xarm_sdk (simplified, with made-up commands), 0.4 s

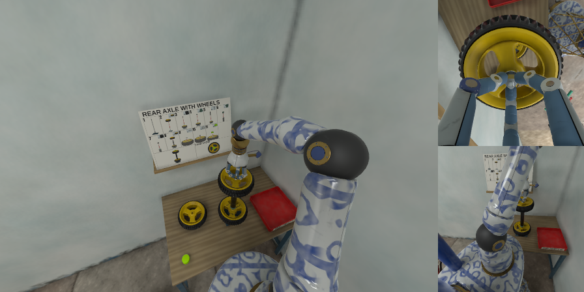R 511 71 1006, 0 0 -100, -94 35 0, 12, tips 0 -14 147, 13 7 146, -12 7 147. Base. Camera 26 151 1572, 78 0 -63, 0 -100 0
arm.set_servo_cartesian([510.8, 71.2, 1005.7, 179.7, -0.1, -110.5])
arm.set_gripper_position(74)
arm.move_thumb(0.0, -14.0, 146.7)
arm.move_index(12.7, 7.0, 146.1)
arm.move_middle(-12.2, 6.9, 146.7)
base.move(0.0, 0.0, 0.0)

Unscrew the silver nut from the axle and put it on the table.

arm.set_servo_cartesian([510.8, 71.0, 1007.5, 179.8, -0.1, -107.8])
arm.set_gripper_position(95)
arm.move_thumb(0.0, -16.1, 147.0)
arm.move_index(14.2, 7.3, 146.2)
arm.move_middle(-13.2, 7.9, 147.0)
base.move(0.3, -0.1, 0.0)
